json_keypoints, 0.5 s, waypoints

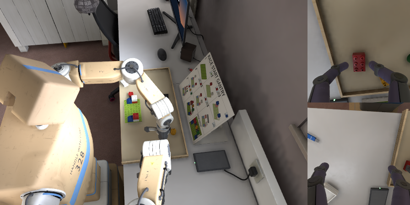R 390 -124 153, 0 0 -100, 0 100 0, 126, tips 0 -74 146, 0 74 147. L 438 111 53, 0 0 -100, 11 99 0, 44, tips 0 30 146, 0 -30 147. Base. Camera 333 -419 1110, 7 59 -80, 99 -12 -1
{"right": {"points": [390.2, -124.1, 272.9, 389.9, -197.3, 153.0, 390.0, -51.2, 152.8], "thumb": [0.0, -74.4, 146.1], "index": [0.0, 73.6, 146.7]}, "left": {"points": [437.9, 110.9, 173.4, 441.4, 142.3, 53.4, 434.6, 79.1, 53.5], "thumb": [0.0, 30.0, 145.9], "index": [0.0, -30.1, 146.7]}, "base": [0.0, 0.0, 0.000]}

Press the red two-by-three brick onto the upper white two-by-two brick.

{"right": {"points": [390.1, -123.7, 273.0, 389.9, -196.9, 153.1, 390.0, -50.8, 152.9]}, "left": {"points": [435.8, 112.8, 161.4, 439.6, 143.2, 41.5, 433.0, 82.7, 41.4], "thumb": [0.0, 27.0, 145.9], "index": [0.0, -26.6, 146.7]}, "base": [0.6, -0.6, 0.000]}
